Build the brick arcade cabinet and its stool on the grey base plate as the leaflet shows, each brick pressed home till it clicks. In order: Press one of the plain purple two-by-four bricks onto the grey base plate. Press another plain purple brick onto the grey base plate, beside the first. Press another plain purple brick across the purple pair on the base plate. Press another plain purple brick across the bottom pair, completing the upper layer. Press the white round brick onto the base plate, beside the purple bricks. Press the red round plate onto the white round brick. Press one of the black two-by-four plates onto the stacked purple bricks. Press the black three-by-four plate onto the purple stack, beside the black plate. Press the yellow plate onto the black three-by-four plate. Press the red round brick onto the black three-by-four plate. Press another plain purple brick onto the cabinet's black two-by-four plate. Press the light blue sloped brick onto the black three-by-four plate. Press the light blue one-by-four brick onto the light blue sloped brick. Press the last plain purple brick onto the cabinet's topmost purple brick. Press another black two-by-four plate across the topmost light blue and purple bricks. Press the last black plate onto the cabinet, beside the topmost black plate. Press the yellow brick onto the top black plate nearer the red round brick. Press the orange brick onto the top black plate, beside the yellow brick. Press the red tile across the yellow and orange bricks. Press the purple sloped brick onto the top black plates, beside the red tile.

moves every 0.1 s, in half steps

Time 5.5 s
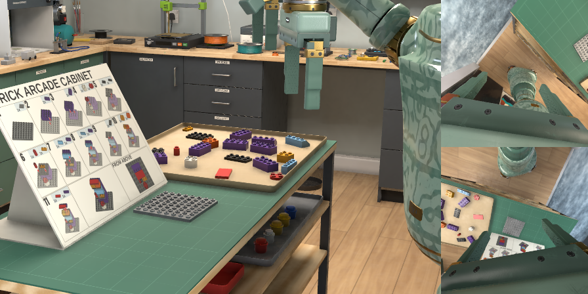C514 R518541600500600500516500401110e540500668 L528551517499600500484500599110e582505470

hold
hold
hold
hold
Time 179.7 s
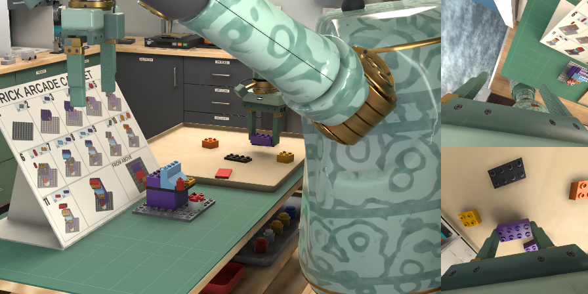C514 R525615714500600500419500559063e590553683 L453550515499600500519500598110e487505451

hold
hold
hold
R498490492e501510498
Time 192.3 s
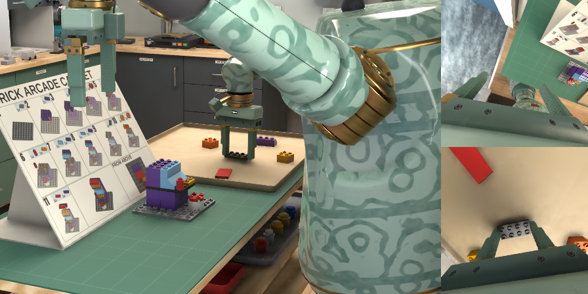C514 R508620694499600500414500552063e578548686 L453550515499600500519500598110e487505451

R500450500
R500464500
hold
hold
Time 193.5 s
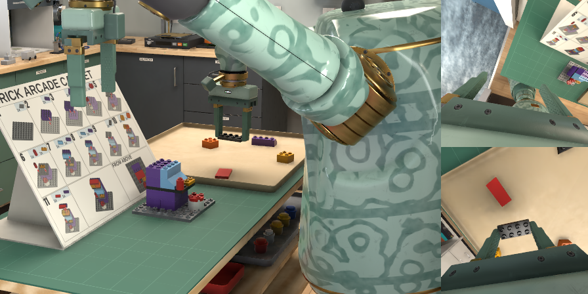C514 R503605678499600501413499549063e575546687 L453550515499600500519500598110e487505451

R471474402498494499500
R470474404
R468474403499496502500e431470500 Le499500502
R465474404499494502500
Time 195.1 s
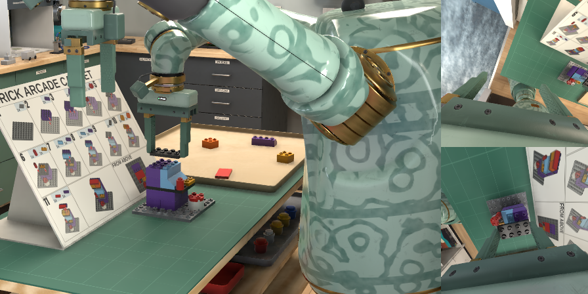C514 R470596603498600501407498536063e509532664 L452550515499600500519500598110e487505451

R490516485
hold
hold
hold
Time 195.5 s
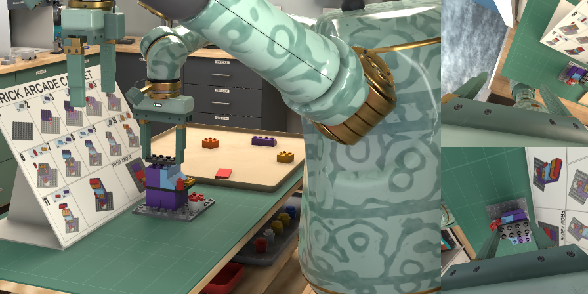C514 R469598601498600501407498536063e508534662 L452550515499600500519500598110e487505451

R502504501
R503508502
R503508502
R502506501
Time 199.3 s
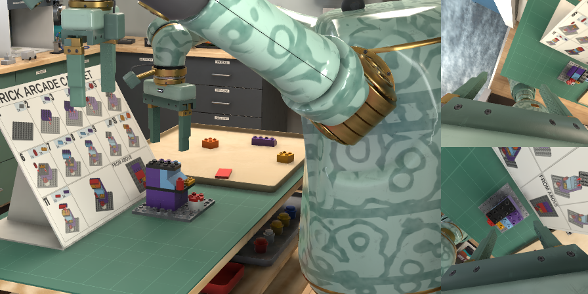C514 R471594613499600501431499573078e516533669 L452550515499600500519500598110e487505451

R507498532502538501500
R504498533500538500500
R503500532500538500500
R503500532500538500500
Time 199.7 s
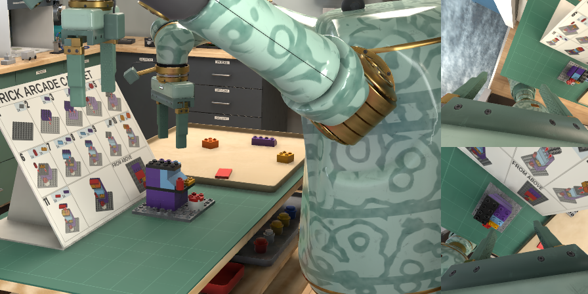C514 R472594620499600501454498589078e520534673 L452550515499600500519500598110e487505451

R503498532500538500500
R502498533500538500500
R500500532502538501500
R500500532502540501500
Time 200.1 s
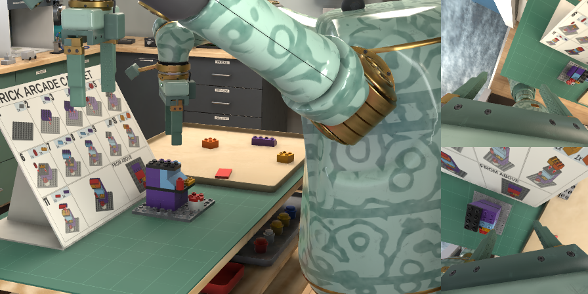C514 R472594627499600502482498598078e524536676 L452550515499600500519500598110e487505451

R500498532500538500500
R500498532500538500500
R500500532500538500500
R501500531500538500500
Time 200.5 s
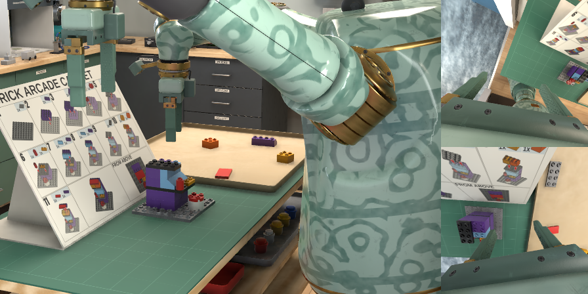C514 R472593634499600501510499599078e528537678 L452550515499600500519500598110e487505451

R501500531500538500500
R500500532500538500500
R502498533502538501500
R502500533502538501500
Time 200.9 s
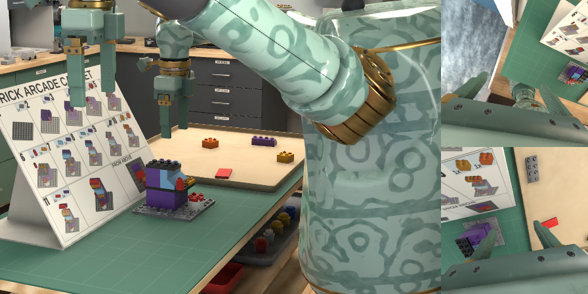C514 R472593641499600502538499592078e532538680 L452550515499600500519500598110e487505451

R503502532500538500500
R503506532500538500500
R503506532500538500500
R503506532500538500500
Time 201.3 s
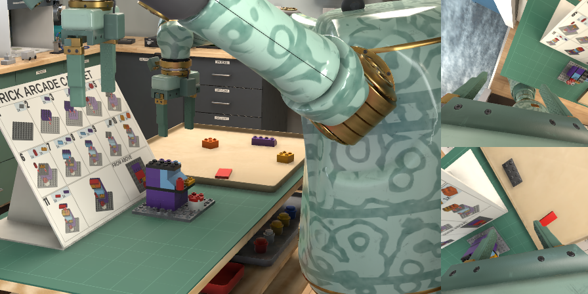C514 R472595648500600501563499578078e536540682 L452550515499600500519500598110e487505451

R503506532500538500500
R503506532500538500500
R503506532500538500500
R503506532502538501500e511500504
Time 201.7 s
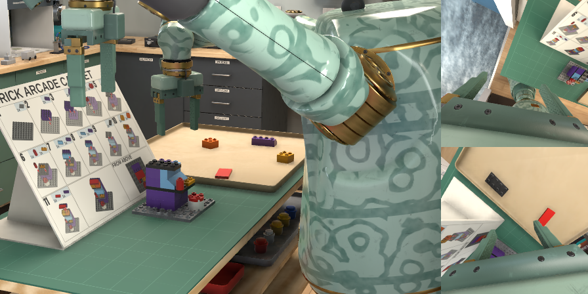C514 R473596655500600501582499557078e539541683 L452550515499600500519500598110e487505451

R503508532502538501500e510500503
R502506533500538500500e510504503
R500506532500538500500e510504503
R498508531500538500500
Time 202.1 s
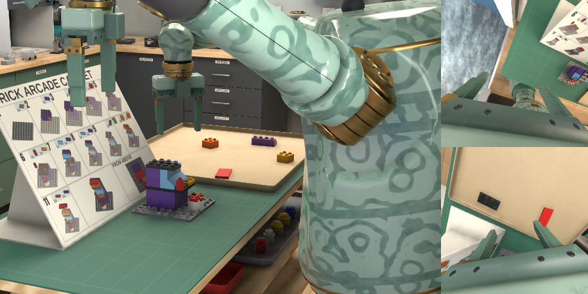C514 R473598662501600501595499531078e541542684 L453550515499600500519500598110e487505451

R496510530500538500500
R494510531500538500500
R490510529502538501500
R487512527502538501500
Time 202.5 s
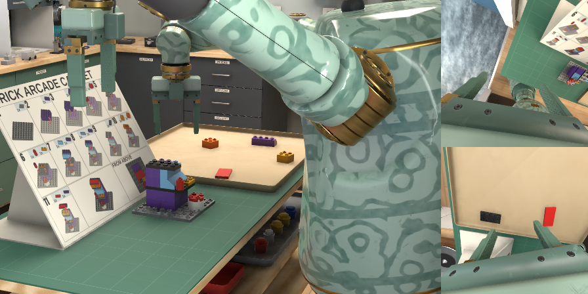C514 R471600668501600501600499503078e541543684 L453550515499600500519500598110e487505451

R482514524499538502500
R478516522499540502500
R474516517502538501500
R471518511500536500500
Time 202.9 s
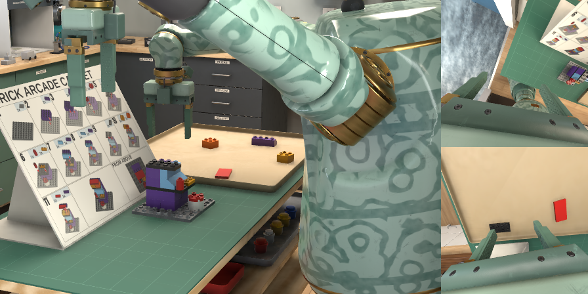C514 R466604672501600500597499474078e538545683 L453550515499600500519500598110e487505451

R457524498500526500500
R448530486502514501500
R446532481
R456532484
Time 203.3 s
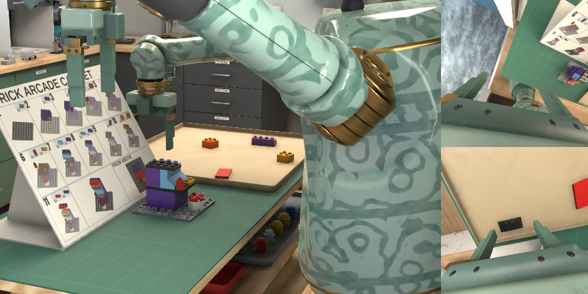C514 R455611670501600500594499465078e528548678 L452550515499600500519500598110e487505451

R474528489
R491522495
R498510499
R500502500
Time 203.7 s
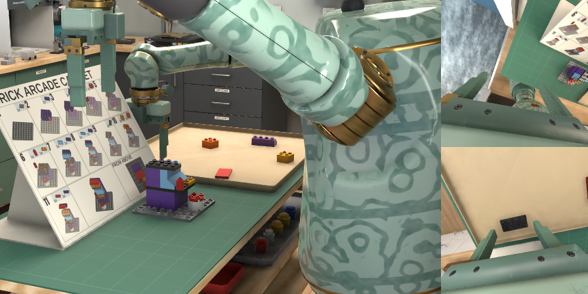C514 R453614669500600500594500465078e524551676 L452550515499600500519500598110e487505451

hold
hold
R501508498497500501500
R499516497496500502500
R499526497
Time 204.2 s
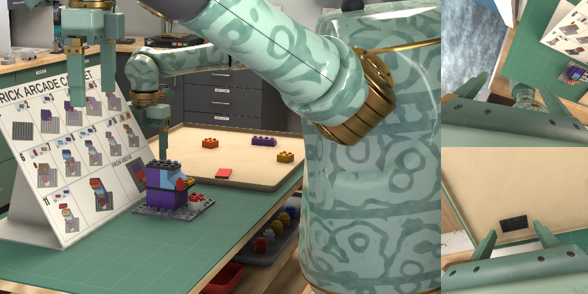C514 R453617669499600499594500465078e524552676 L452550515499600500519500598110e487505451

R500530500
R500526500
R500516500
R501510498
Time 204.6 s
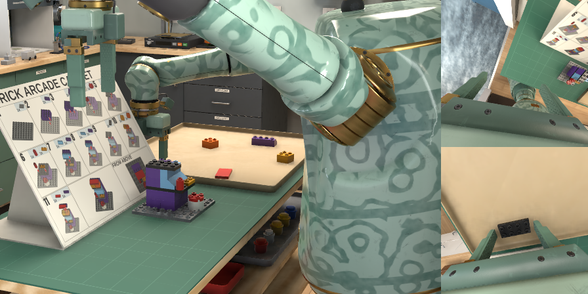C514 R452622669499600499594500465078e524554676 L452550515499600500519500598110e487505451

R501504498
hold
R502500501
R502500501500500500460
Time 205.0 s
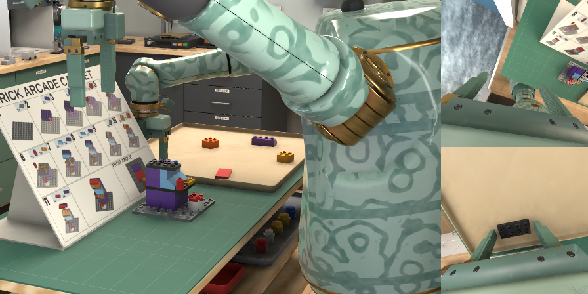C514 R453623669499600499594500465075e524555676 L452550515499600500519500598110e487505451

R502498501500500500460
R500498500500500500460
R500498500500500500490
R501494498500500500490
R503484499500500500490
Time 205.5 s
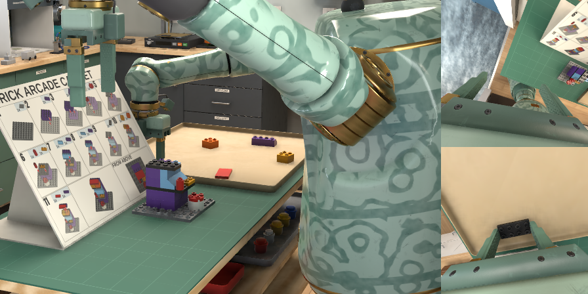C514 R452622669499600499594500465063e524555676 L452550515499600500519500598110e487505451

R502470501
R502452501
R500456500
R500476500
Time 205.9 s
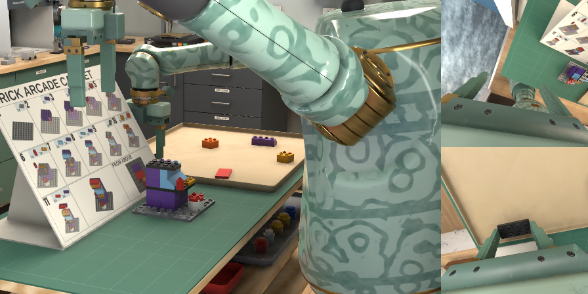C514 R453614669499600499594500465063e525551677 L453550515499600500519500598110e487505451

hold
hold
R501498498
R503492499
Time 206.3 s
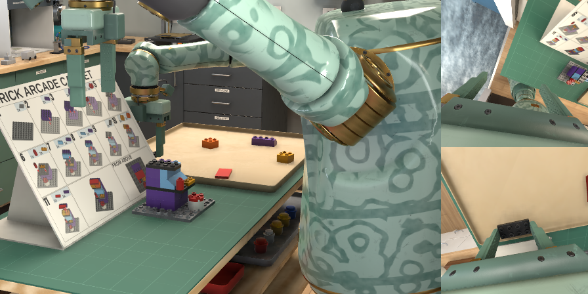C514 R453613669499600499594500465063e525551677 L452550515499600500519500598110e487505451

R507480500
R520470505
R540464511
R559458506
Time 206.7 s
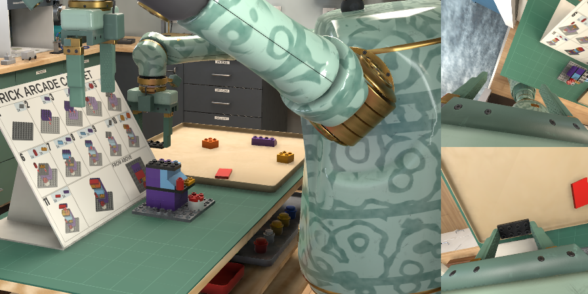C514 R458607670499600499594501465063e529548679 L452550515499600500519500598110e487505451

R574452492
R571452465
R552458433
R531464410e498482499
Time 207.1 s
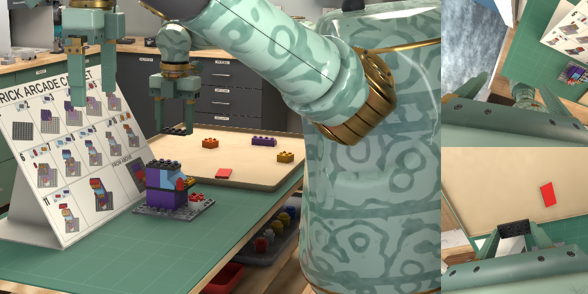C514 R471598661498600499594501465063e541545684 L453550515499600500519500598110e487505451

R515470398499502497500
R510476395
R508482394
R509488392
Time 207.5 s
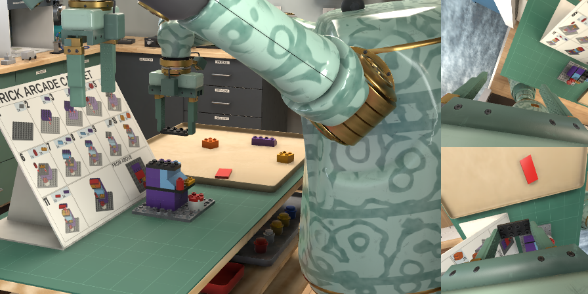C514 R473593639499600499593500464063e534542681 L453550515499600500519500598110e487505451

R509494392
R506500397
R499504405
R496508419
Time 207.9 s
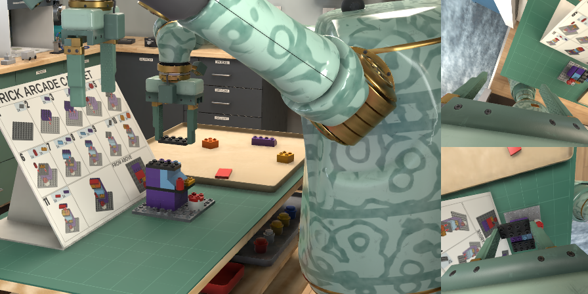C514 R473593618500600499593500464063e521543675 L452550515499600500519500598110e487505451

R493512436
R493514457
R496516475
R498512487
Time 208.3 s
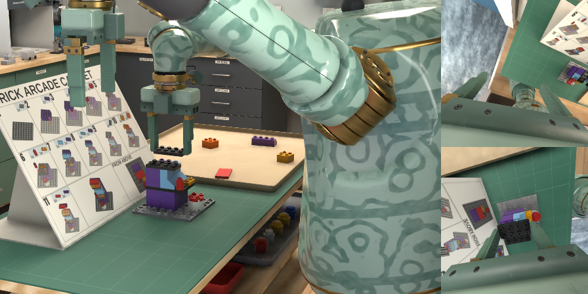C514 R472597609500600499593500464063e514546669 L452550515499600500519500598110e487505451

hold
hold
hold
R503506502
R503510502503500499500
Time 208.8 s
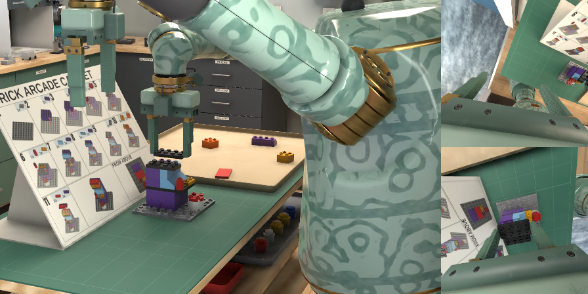C514 R472598609500600499593500464063e514547669 L452550515499600500519500598110e487505451

R502512501
R500510500
R500508500
R501504498
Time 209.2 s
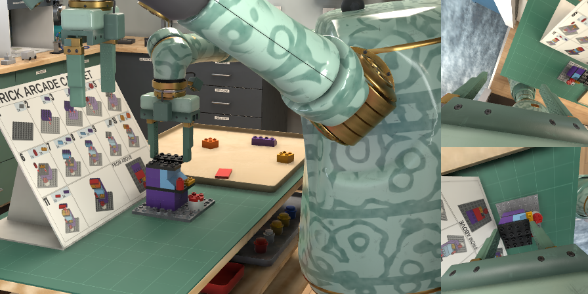C514 R472600609500600500593500464063e514548669 L452550515499600500519500598110e487505451

R501504498
R501506498
hold
R500502500500500500500
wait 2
R502510501
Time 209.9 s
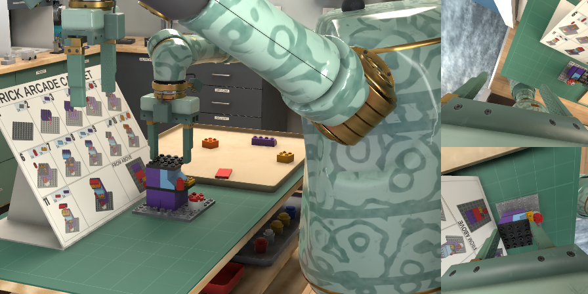C514 R472600609500600500593500464063e513548669 L453550515499600500519500598110e487505451

R502516501
R502522501
R502528501
hold
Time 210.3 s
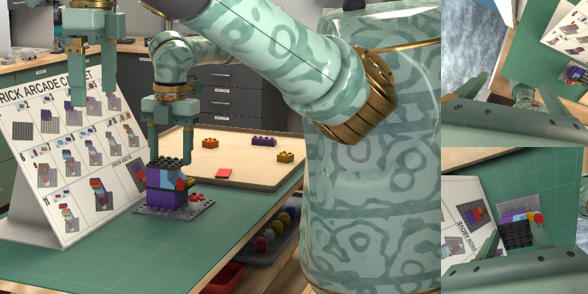C514 R472601609499600500593501464063e514549669 L453550515499600500519500598110e487505451

hold
R502512501
R502502501
hold
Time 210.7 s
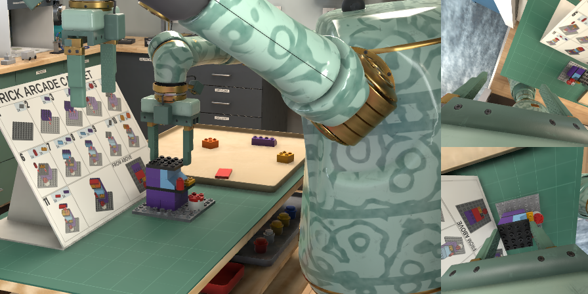C514 R472601609499600500593501464063e514549669 L453551515499600500519500598110e487505451

R503500499
hold
hold
R502500501501500498510
R502500501501500498507
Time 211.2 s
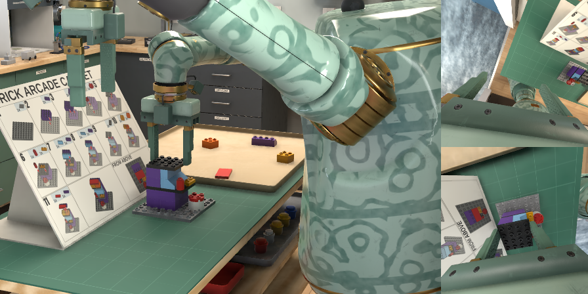C514 R472601609499600500593501464063e514549669 L452550515499600500519500598110e487505451

hold
hold
hold
hold
R500498500
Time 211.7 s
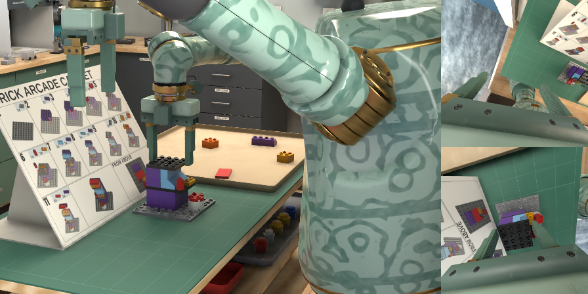C514 R472602609500600500593500464070e513549669 L452550515499600500519500598110e487505451

R500486500e498486499
R503472502e502478504
R515464518500502500500
R531464539500504500500
